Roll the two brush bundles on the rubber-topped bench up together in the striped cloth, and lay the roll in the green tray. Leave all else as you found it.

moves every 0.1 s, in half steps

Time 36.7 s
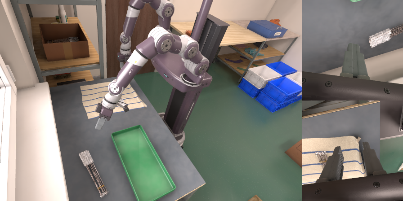C543 R479675506505599491588500547038e499553523 L460676376467588465507466406000e520574420

L484494410465564490500
L486494423469554490500
L489494437472544491500
L489496444475538493500
L488498447478534494500
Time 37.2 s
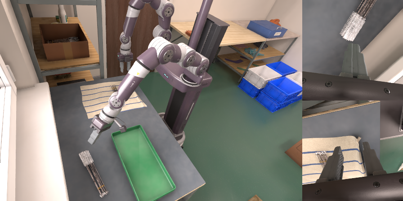C543 R479675506505599491588500547038e499553523 L457676358457582461464445424000e522579410

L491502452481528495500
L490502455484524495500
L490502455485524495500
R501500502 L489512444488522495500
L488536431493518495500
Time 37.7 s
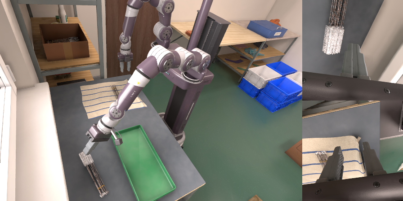C543 R479674506505599491588500547038e496551521 L455678344451576458444435448000e521586403

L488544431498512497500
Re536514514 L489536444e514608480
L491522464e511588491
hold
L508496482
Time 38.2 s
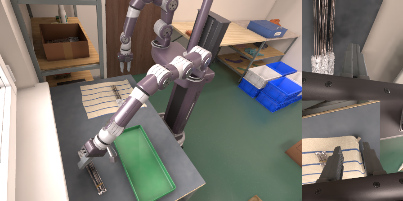C543 R479674506505599491588500547038e500553523 L452685334446575461442434453000e523603398

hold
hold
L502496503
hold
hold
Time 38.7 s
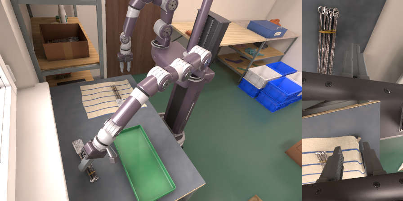C543 R479675506505599491588500547038e500553523 L453686332450577460441436452000e524605398

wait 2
L501496502
L497494502499502503500
L490490503498502504500
L487486505497502506500
L481484506496504509500
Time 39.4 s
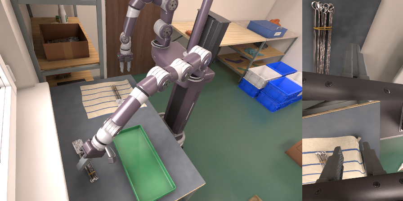C543 R479675506505599491588500547038e500553523 L451684332447574459442433453000e523605398

L477480504494504510500
L475474500493502511500e492496502
L476472498493500511500e492494502
L479472496490500510500e493498504
L481472495489498509500e494498506
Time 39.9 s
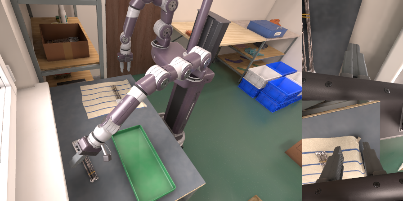C543 R479675506505599491588500547038e500553523 L444679332440567456447426458000e522604399

L487476494490496506500e492498507
L492478493489494504500e492496507
L497480495490492503500e492494507
L503488498493492499500
L505496502497492495500
